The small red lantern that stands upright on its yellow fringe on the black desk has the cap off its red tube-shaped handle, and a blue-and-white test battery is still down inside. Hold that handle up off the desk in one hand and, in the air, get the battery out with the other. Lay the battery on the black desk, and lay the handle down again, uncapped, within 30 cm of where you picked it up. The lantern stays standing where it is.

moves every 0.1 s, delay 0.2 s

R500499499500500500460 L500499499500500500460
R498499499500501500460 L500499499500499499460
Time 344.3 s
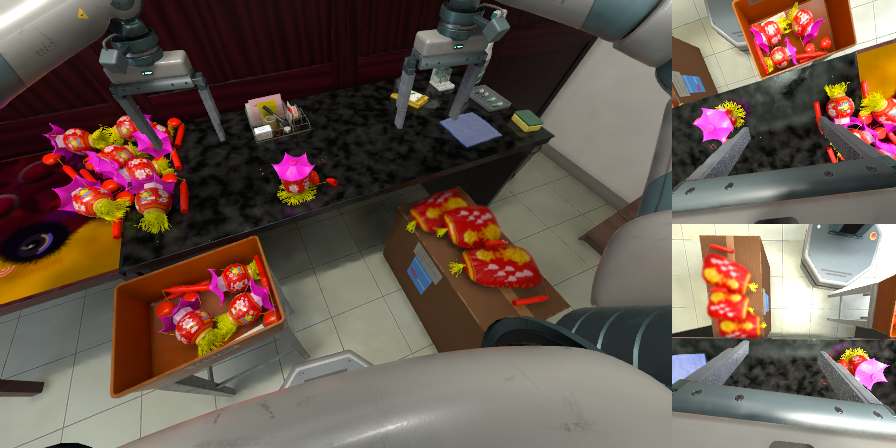C555 R555590386500600500403500476128e623534335 L418595374500600500403500476128e373547304

R495500500500503500460 L501500499500498499460e502497502
R489502503500508501460 L502501500499494497460e501493500
R482505506499513501460 L504502502498490495460
R476508508499518501486 L505503503497486492460
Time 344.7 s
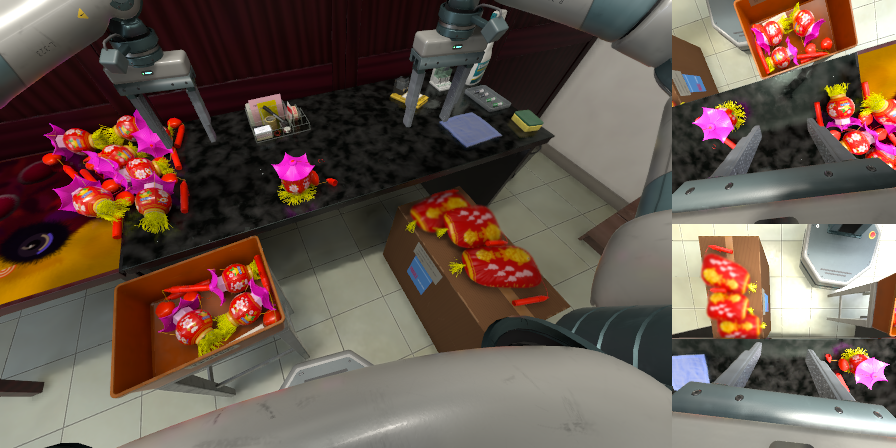C555 R554590386500600500402500479052e622534336 L418596375501600499403501474055e373546304

R470509511499522502500 L507503505497483490460
R467510512499524502500 L508504506497481488484
R465511513499525502500 L509504506496480488500
R465511512499526502500 L509504506496479488500
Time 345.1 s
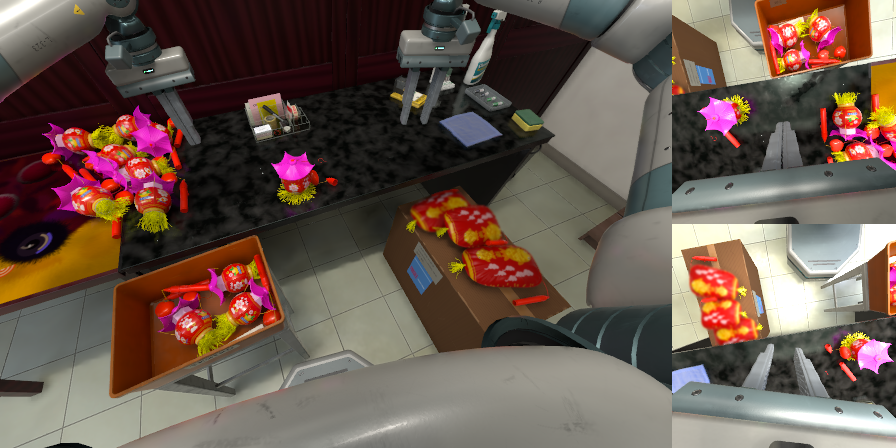C555 R547592389498600499400498497038e617534339 L420596376509600497408507461000e373545304

R465511513499526502500e470501517 L509504506496479488500
R465511513499526502500 L509504506496479488500
R465510513499526502500 L509504507496479488500
R465511513499526503500 L509504507496479488500
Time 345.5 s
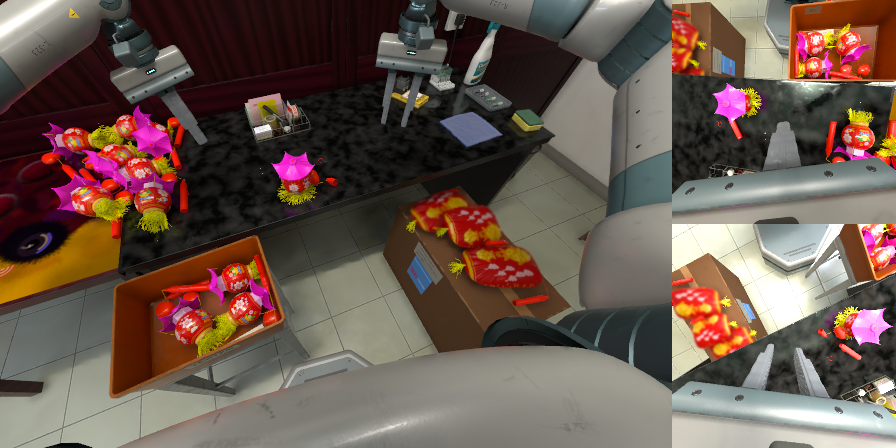C555 R535597394496600498404496528038e607535345 L423598378524597496423517439000e373550304

R465511513499526503500 L509503508497479488500
R466511513499526503500 L509503507497479488500
R465511513499526502500 L509503508497479488500
R465510514499526502500 L509503508496479488500
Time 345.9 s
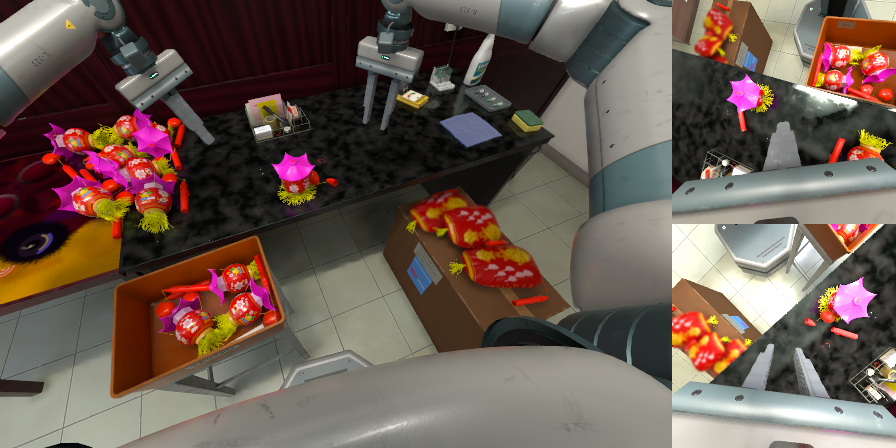C555 R524601399492600498416495554038e598536349 L426600381537593499441523422000e371554303

R465511514499525502500 L509503508496480488500
R466511514499525502500 L509503508496480488500
R466511514499525502500 L509503509496479487500
R466511513500526502500 L508503509496479487500
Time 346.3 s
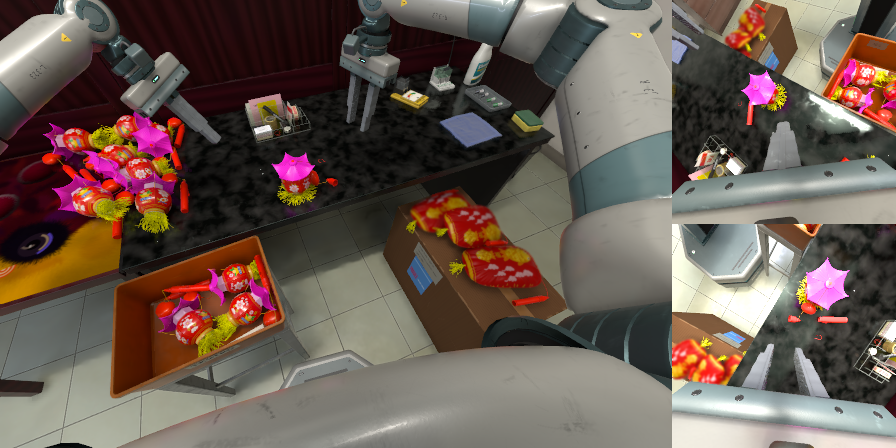C555 R514604403490599498434495575038e589538353 L429601384548588505463525411000e370558301

R466511514500526502500 L508502509496479488500
R466511513500526503500 L508502509496479488500
R466511514499526503500 L508502509497479488500
R466511514499526503500 L508503509497479488500
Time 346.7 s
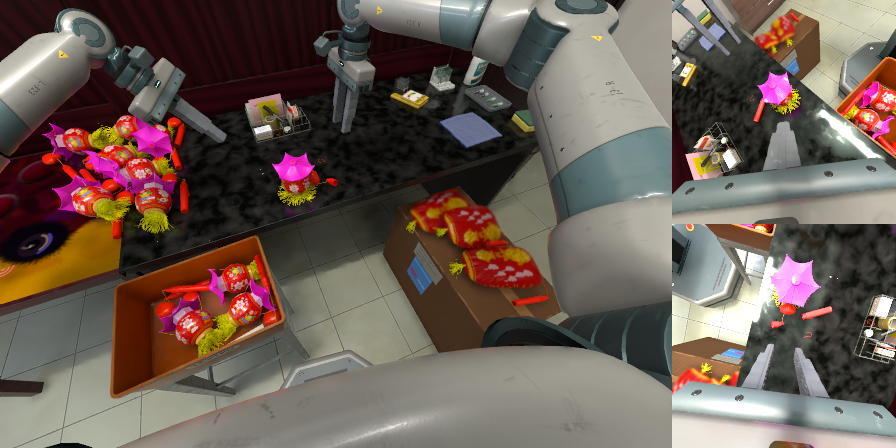C555 R504607407488599500454494589038e582539355 L431602387556582512484524404000e368562299

R466511514499526502500e461505505 L507502509497479488500
R466510514499526502500 L508502509496479488500
R466511514499526502500 L507502509496479488500
R466510514499526502500 L507503510496479488500
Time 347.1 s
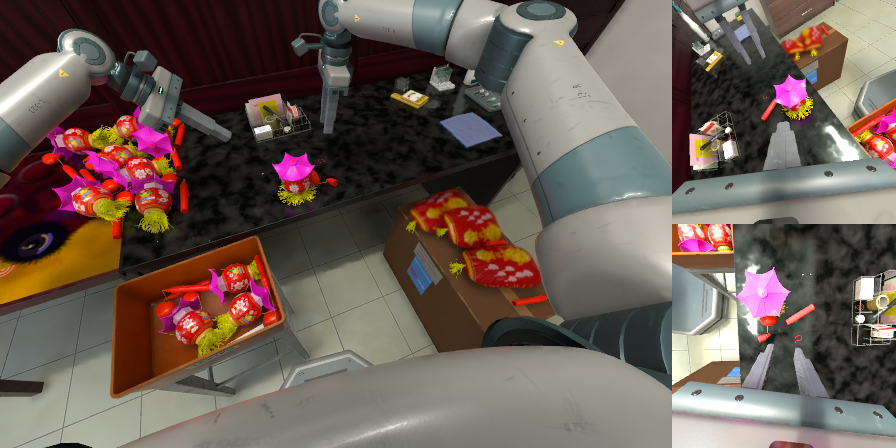C555 R494611412486599502481495598038e571542357 L434603390562575522509521403000e365566295

R467511514499526502500 L507503510496480487500
R467511514500526502500 L507503510496480487500
R467512514500526503500 L507503510496480488500
R467513514500526503500 L506502510497479488500
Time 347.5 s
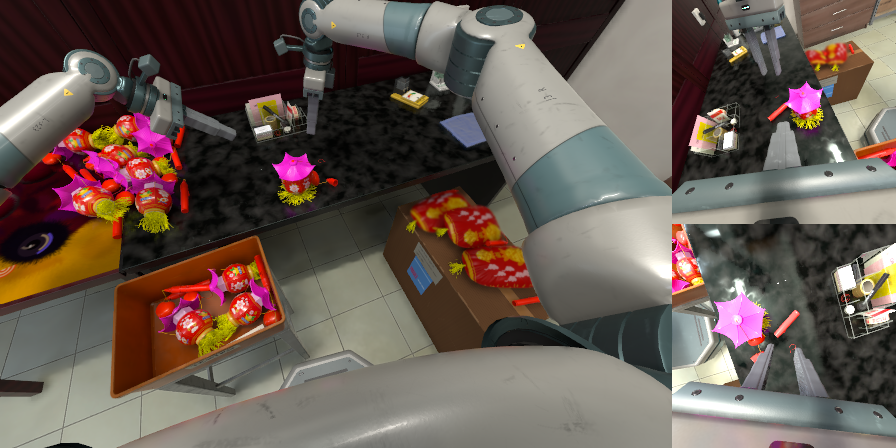C555 R483615417485599504509497600038e559543358 L436605393565568533533513407000e363570292

R467515514499525503500 L507502510497479488500
R468521514499525502500 L506502509497479488500
R468528513499525502500 L506502510496479488500
R474537511500521502500 L505503509496480489500
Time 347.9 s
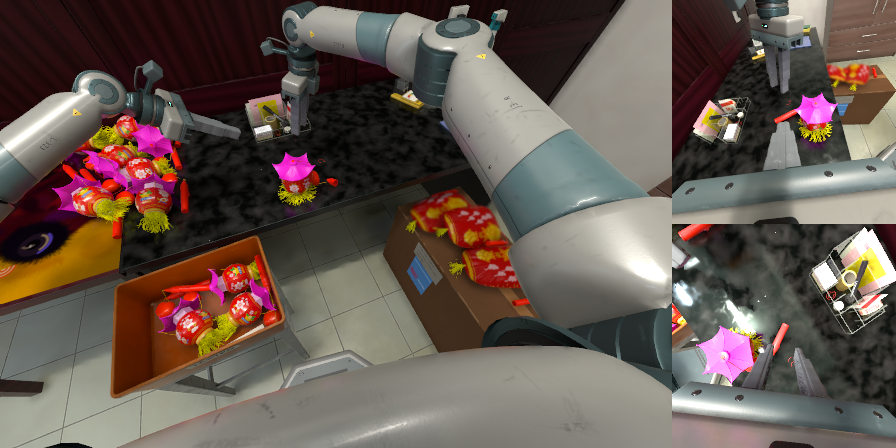C555 R473620422484599507536499593038e546546357 L437606397565561545554504416000e361574288

R483545506500514501500 L505502508497482489500
R492543503 L505501506497486491500
R498536500 L505500504498489494500
R501523499 L503500503499493496500
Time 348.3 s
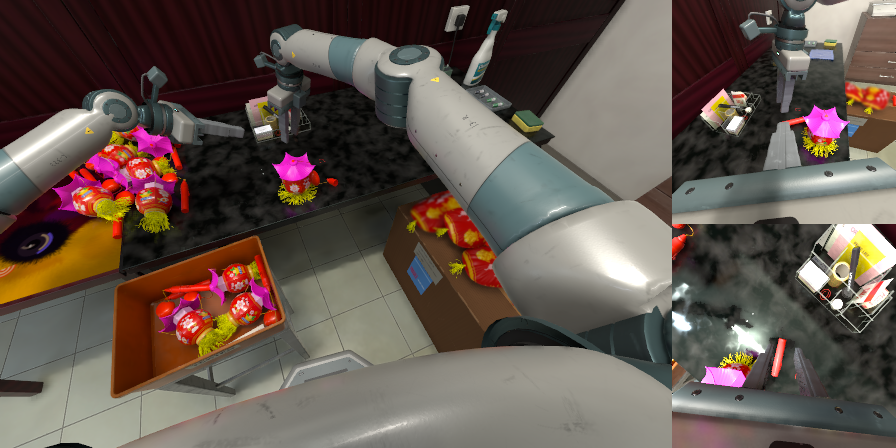C555 R464633426485598509556501583038e529556354 L439607400561555557572492431000e360577285

hold
hold
R502500498
hold
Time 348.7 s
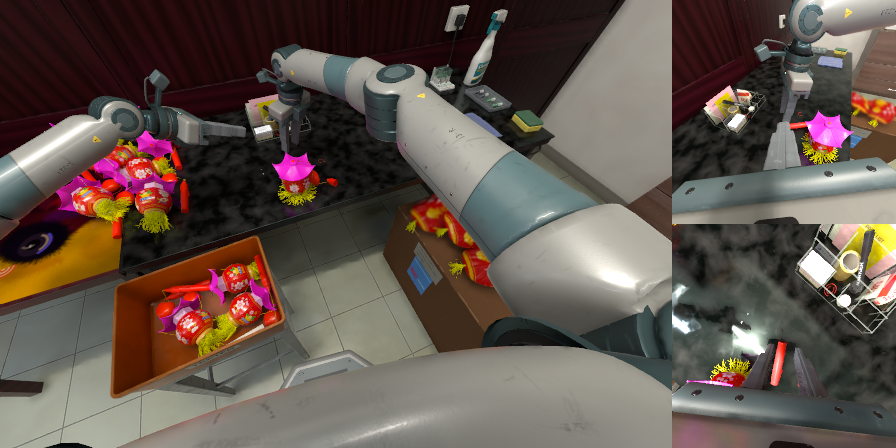C555 R464639426485598510556500583038e528560353 L439607401559554560576489435000e360577285

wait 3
R503498497 L502498499
R504497496 L503498498
hold
hold
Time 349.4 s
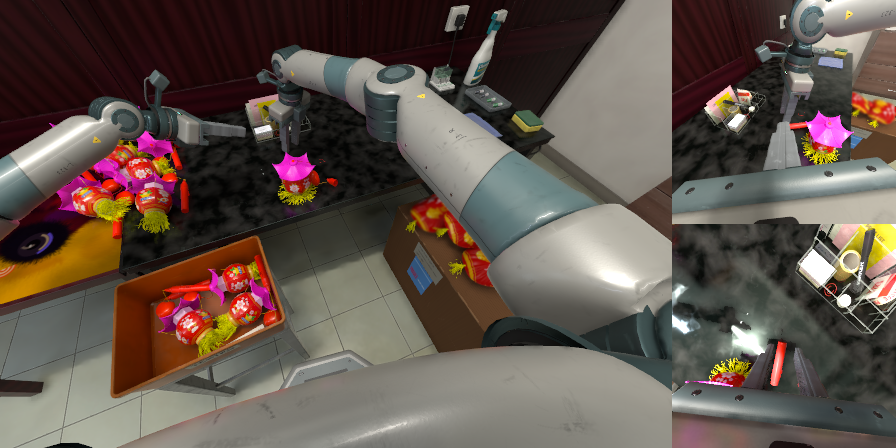C555 R464639426485598510556500583038e529560353 L439607401559553560576489436000e360577285

hold
hold
R502504496500501500500
R504511494500503499500
R506521491499504499500
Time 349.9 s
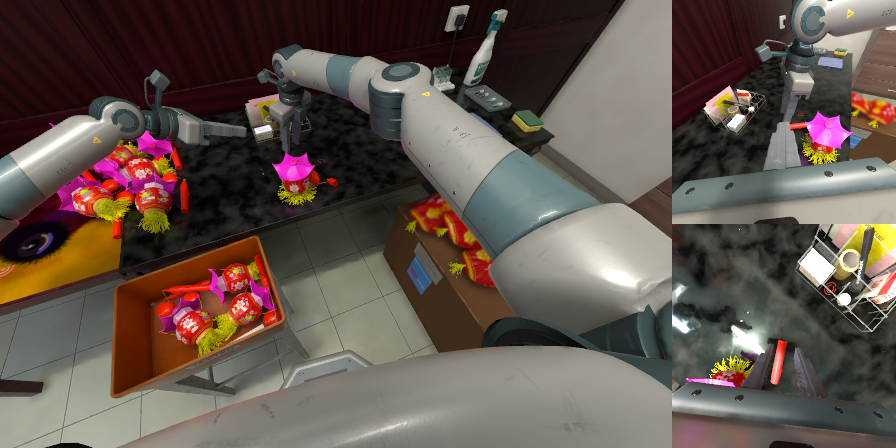C555 R465639425485598510556500583038e530560354 L440607401559553560576489436000e360577285

R507528489499505498500
R506529490499504499500
R505527493499503499500
R504522496
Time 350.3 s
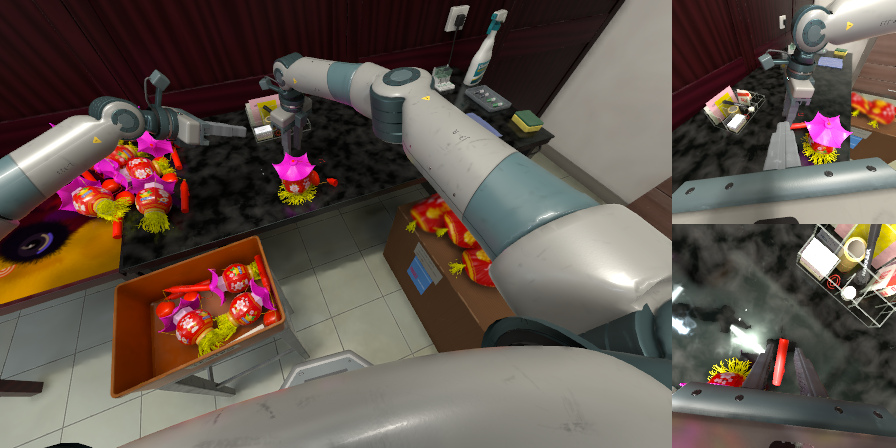C555 R465644424486599510559500581038e531562354 L440607401559553560576489436000e360577285

R502518498
R502512497
hold
hold
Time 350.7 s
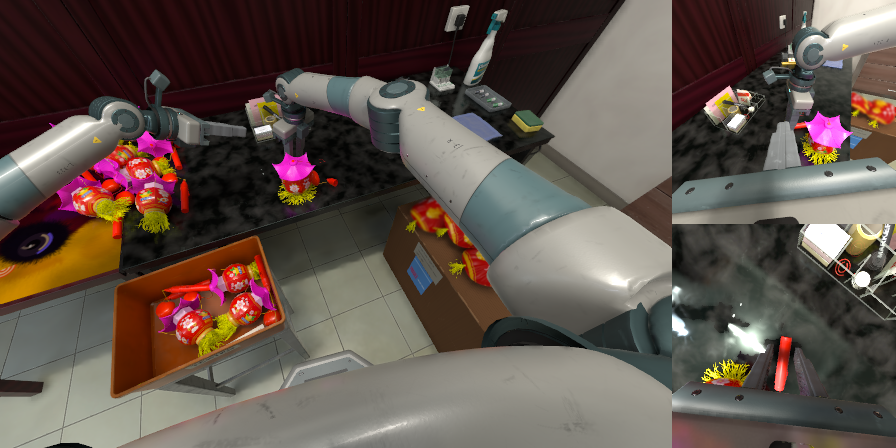C555 R466652422488599509561500579038e530567353 L440607401559553560576489436000e360577285

R501499498501500500478
hold
hold
hold
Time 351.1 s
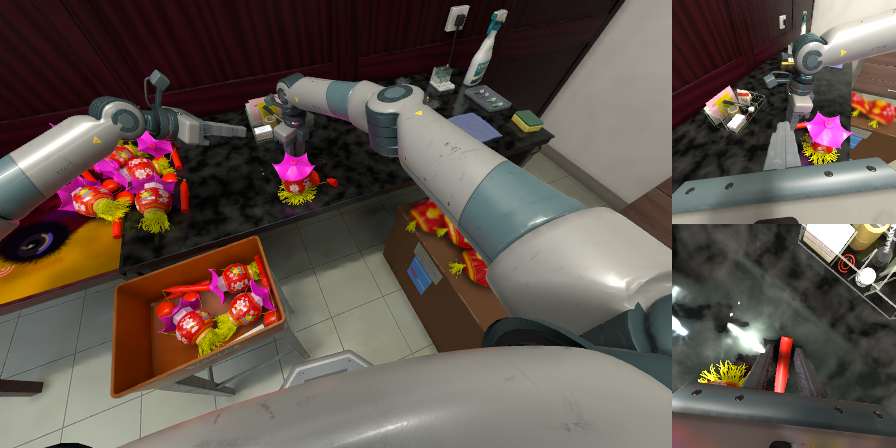C555 R466654422488599509561500579029e530568353 L440607401559553560576489436000e359577285

hold
R502498499500500500494
hold
hold
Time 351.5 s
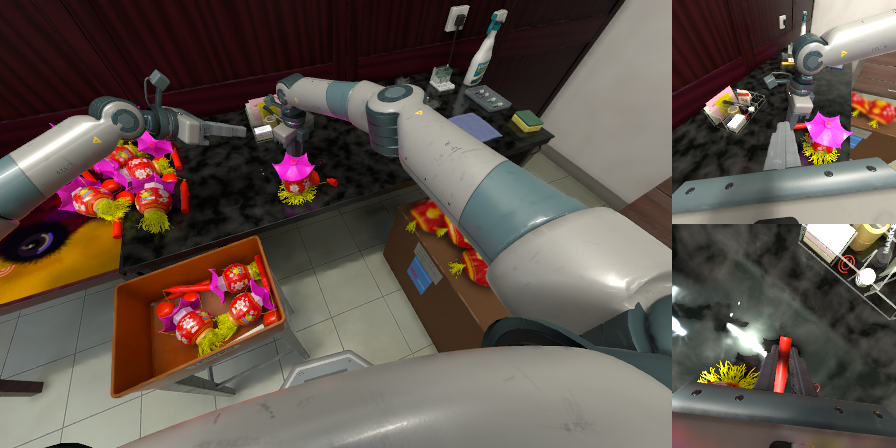C555 R466654422488599510561500579020e530568353 L440607401559553560576489436000e360577285

hold
R501493497 L502499500500498499500
R501485498 L502499501499496498500
R501471498 L503500503498492496500
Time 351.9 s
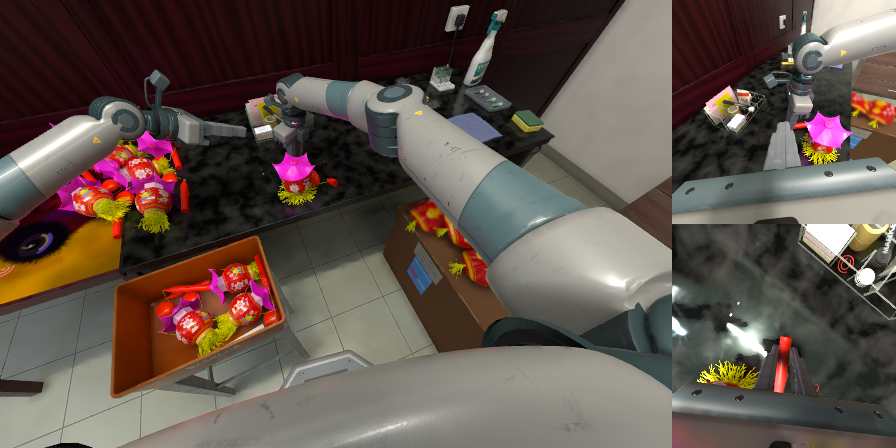C555 R466654422488599510561500579019e529568353 L440607401559553560576489436000e360577285

R502457498 L504501505497488493500
R502443498499501501500 L505502508497483491500
R501434500498503502500 L505503509496480489500
R496437501496508504500 L505503510496479488500
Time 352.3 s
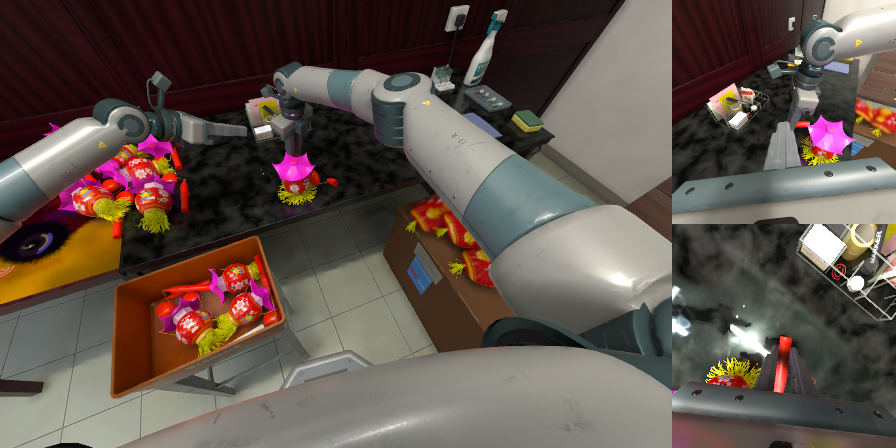C555 R466643422488599510561499579019e533561354 L440608402555552565582482445000e360578285

R492446504494514506500 L505503510496479488500
R489460506493518508500 L504504510496479488500
R487472507492521509500 L504504509497481489500
R486480507493521510500 L503502507498485492500
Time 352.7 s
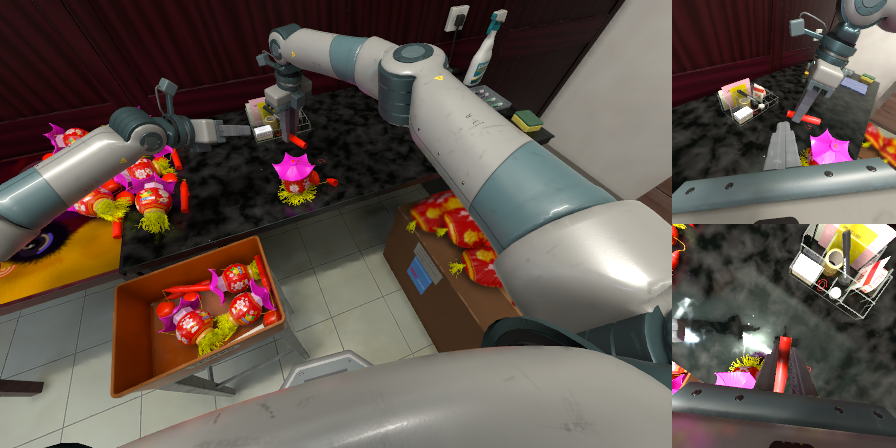C555 R464626424483598506570507571019e531552354 L441609406546549574589470465000e362584286

R486484507493522511500 L503501504499489494500
R486485506494522511500
R486484506495522512500
R486484505496522512500
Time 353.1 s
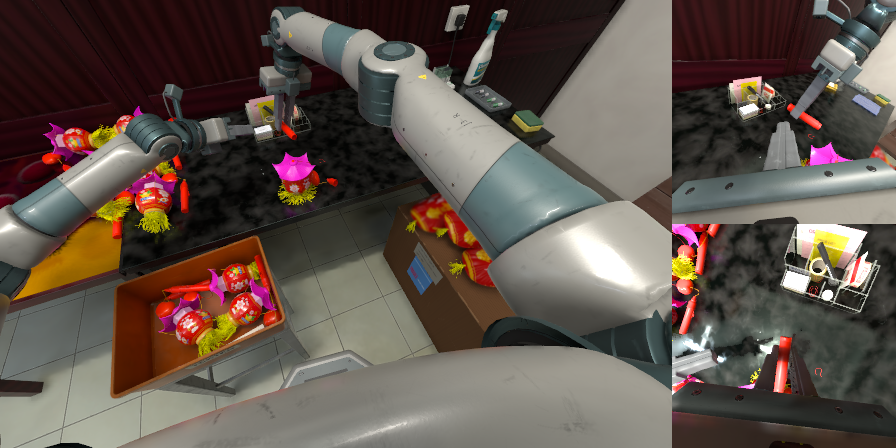C555 R460621426475597503582519555019e524552352 L442610408539547579590462478000e365590286

R486484505497522513500
R486484504498522513500
R486483504498522514500
R485483504499521514500
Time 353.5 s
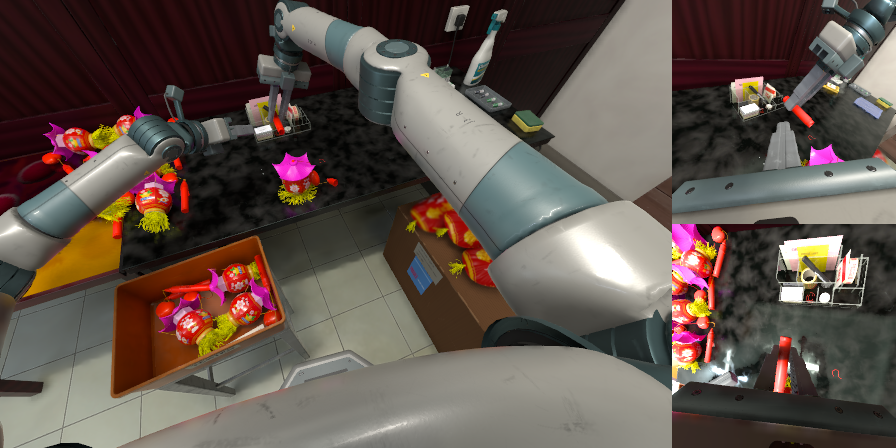C555 R455616429464593506589532533019e525551352 L442611408538547580590461479000e366591286

R485482504500521514500
R484482504501521514500
R485482503502521513500
R486484503503520513500
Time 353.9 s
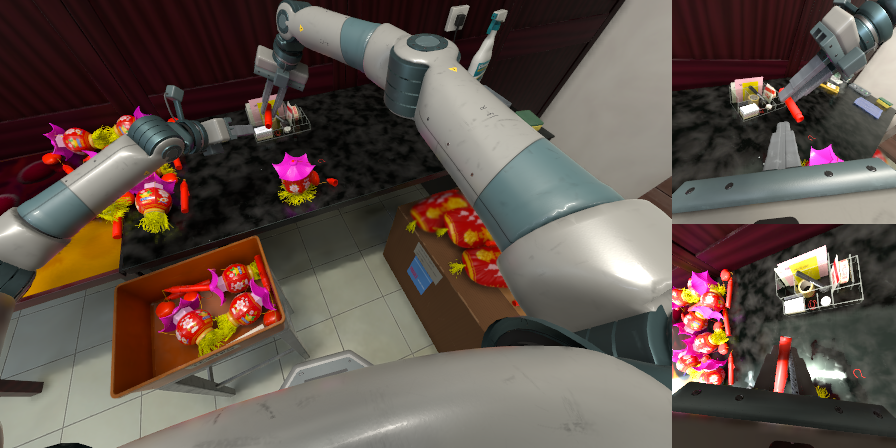C555 R450611431454587515589545512019e536551355 L442610408538547580590461479000e366591286

R488485502503518511500e517492502
R491488501502514509500
R494491500501510507500
R497495499
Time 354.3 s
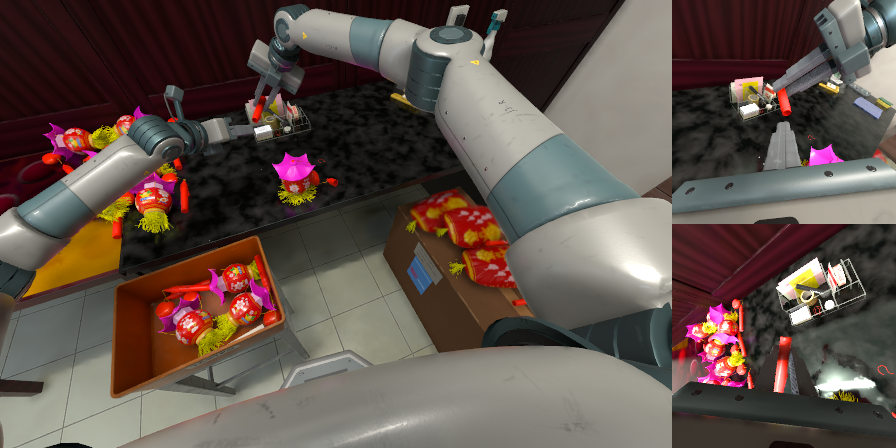C555 R445607433448580528583556495019e544549357 L442610408538547580590461479000e366591286

hold
hold
hold
hold
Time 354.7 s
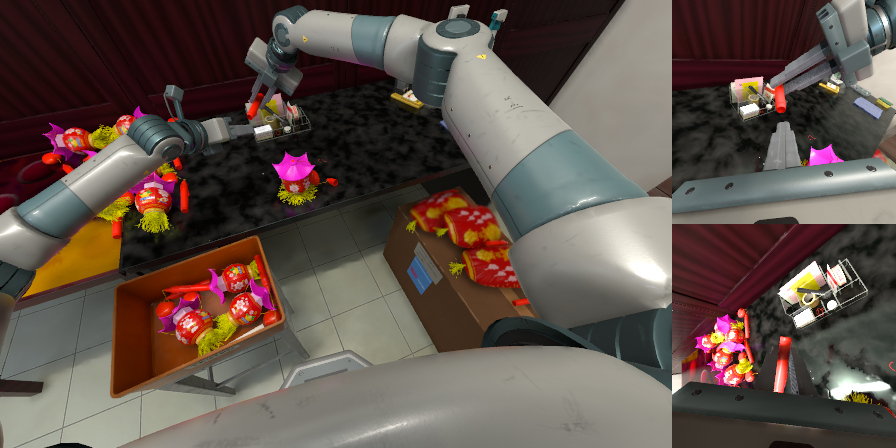C555 R443605433446578532580560490019e547547357 L442610408538547580590461479000e366591286

hold
hold
R501499499
hold
R500499499
R500499499501500500500
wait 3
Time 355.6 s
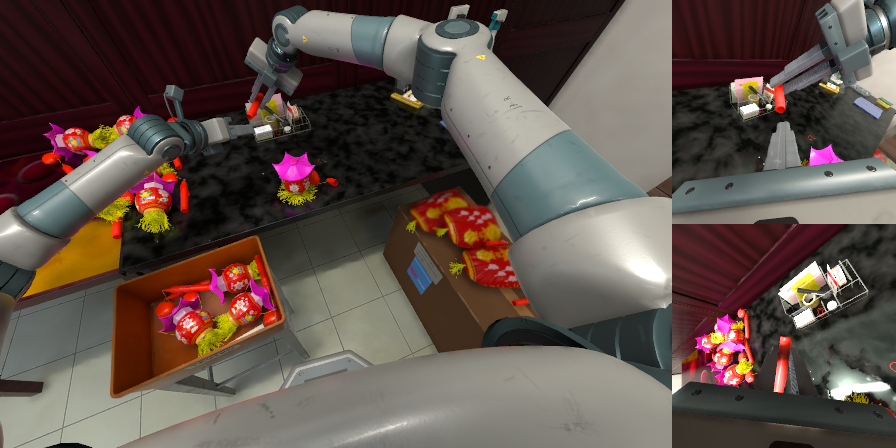C555 R443605433446578533580560490019e546547357 L442610408538547580590461479000e366591286

R502496499502500500500
R502494498504500499500
R502490498508500498500
R502487497513500497500
R502484496517500496500
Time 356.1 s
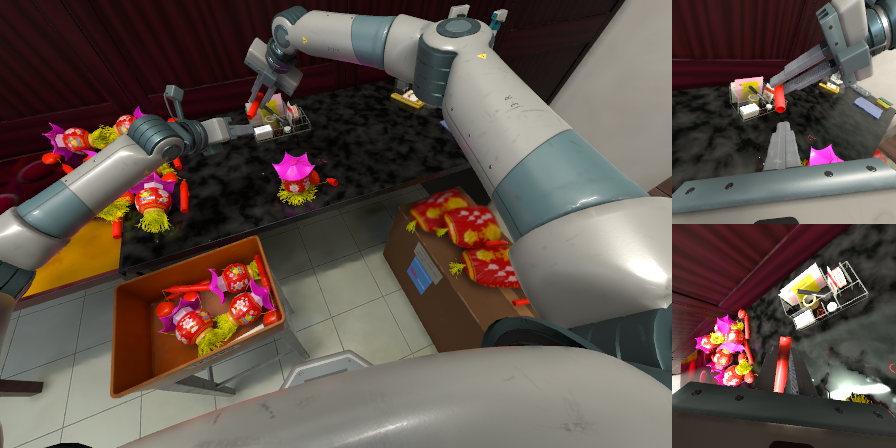C555 R443605433446577535580559492019e547545357 L442610408538547580590461479000e366591286

R501481494521500496500
R500480492523500496500
R500479491524499496500
R500480490524499496500
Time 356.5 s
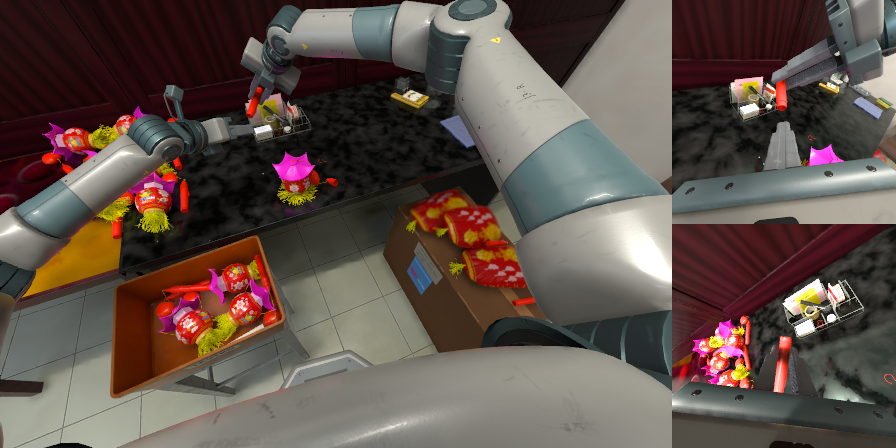C555 R444601433449573546582557500019e550539357 L442610408538547580590461479000e366591286

R499481489524499496500
R499482489522500496500e500499500
R498484489520500497500e499501500
R499487491515500498500
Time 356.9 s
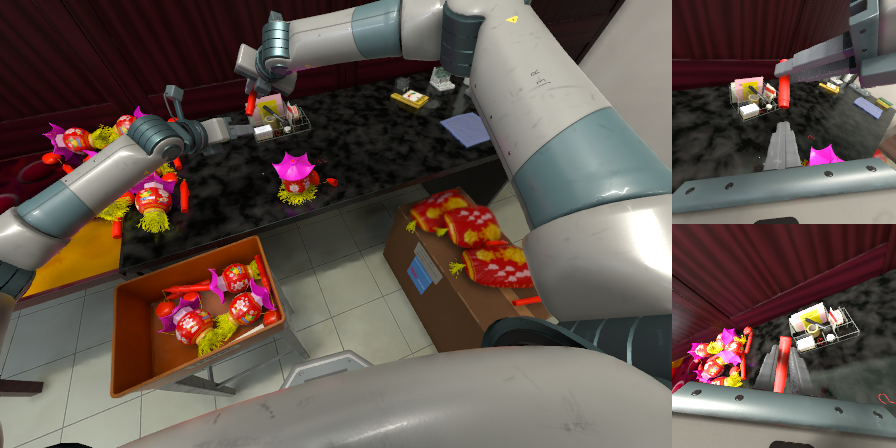C555 R443595430452561563585551515019e553534357 L442610408538547580590461479000e366591286

R499490493511500499500
hold
hold
hold
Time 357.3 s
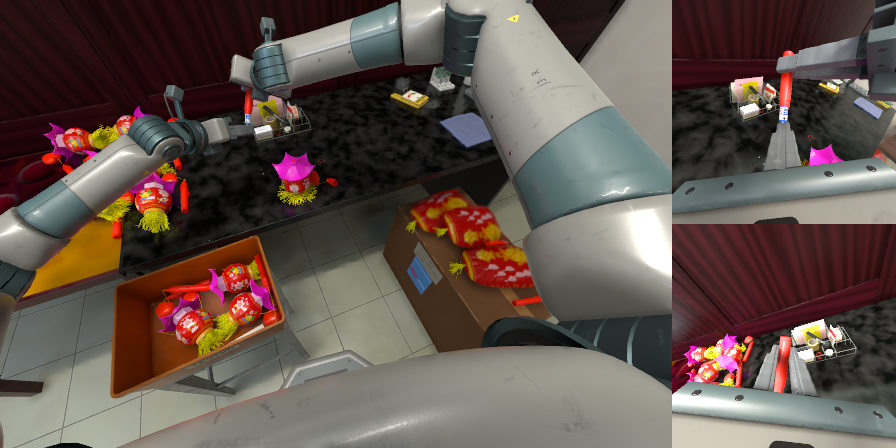C555 R443591427454549574586544524019e553534357 L442610408538547580590461479000e366591286

R501499499501500500500
hold
hold
hold
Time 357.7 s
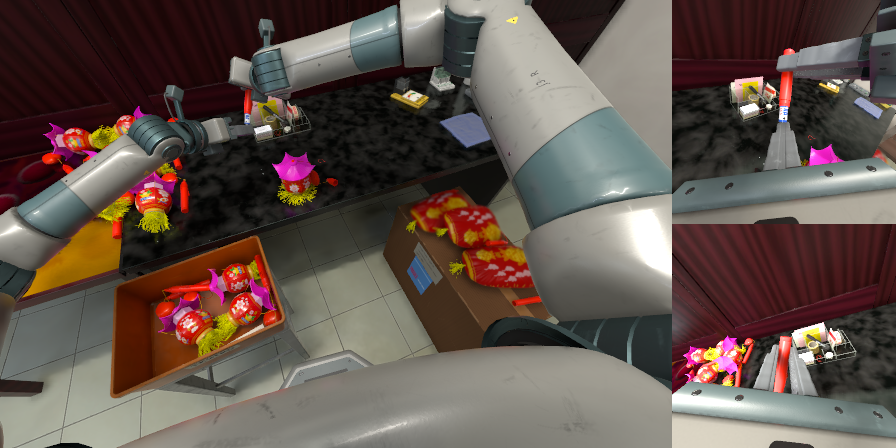C555 R443590427454548575586544525019e553534357 L442610408538547580590461479000e366591286

hold
R501500499498500500500
R501502501496500501500
R502505503491499501500
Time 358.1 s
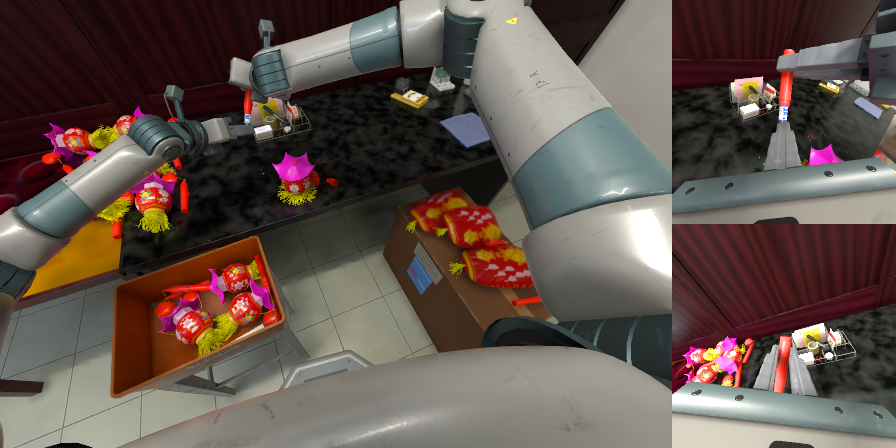C555 R443591427454548575586544525019e553534357 L442610408538547580590461479000e366591286

R502509505487499502500
R503512508482500503500
R503514508479500504500e492496499
R502515508477500504500e489499499
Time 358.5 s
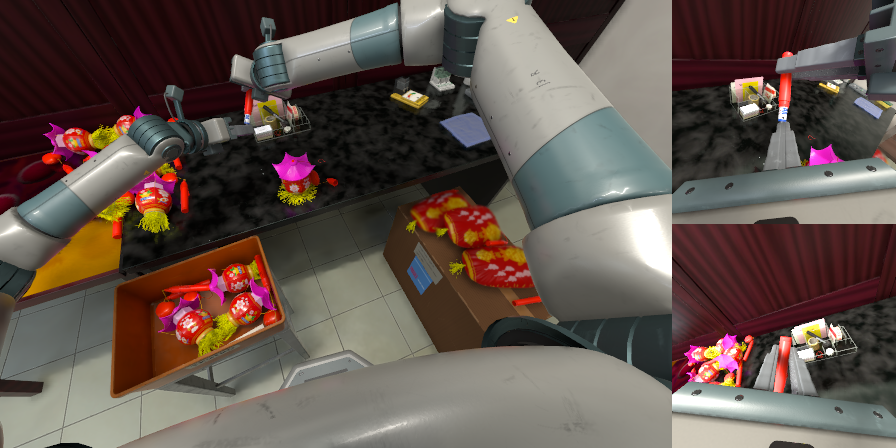C555 R443592428453553571586546522019e553534357 L442610408538547580590461479000e366591286

R502515507476500505500e489505500
R501516506476500505500
R501517505476500505500
R501517503478500505500
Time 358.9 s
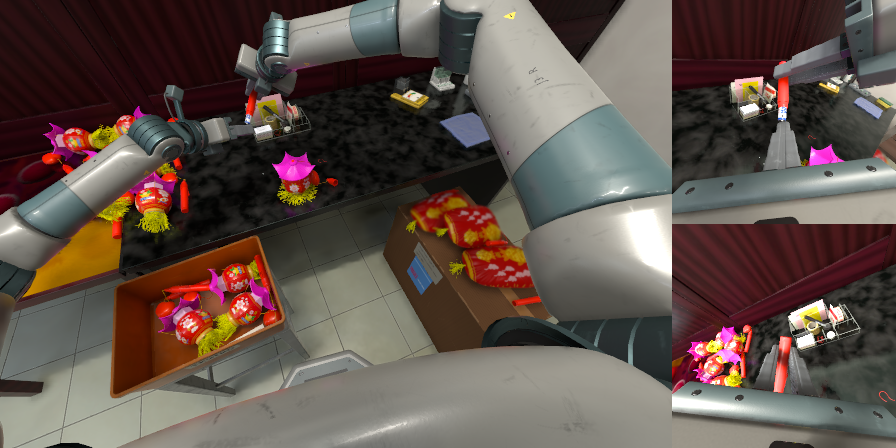C555 R443598431451568555584554508019e551534356 L442610408538547580590461479000e366591286

R501515501480500504500
R501511499485500504500
R501507498489500503500 L501499499500500500527
hold
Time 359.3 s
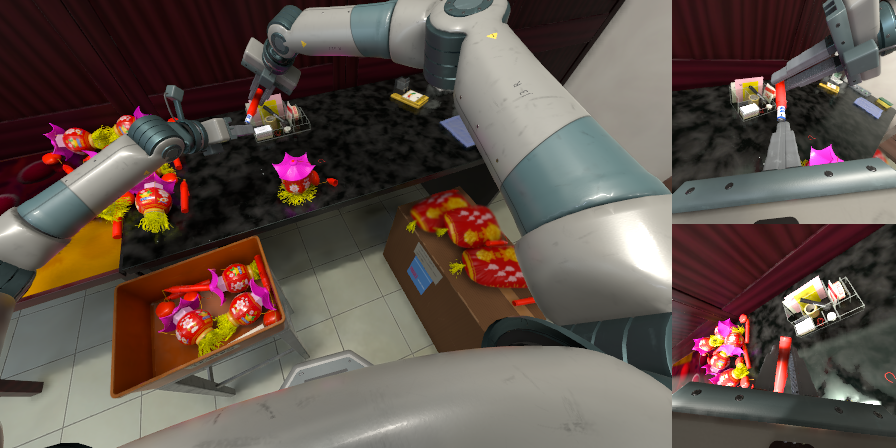C555 R443603433448576540581558496019e548540357 L442610408538547580590461479000e366591286

hold
hold
R501499498 L501498499
L500496501
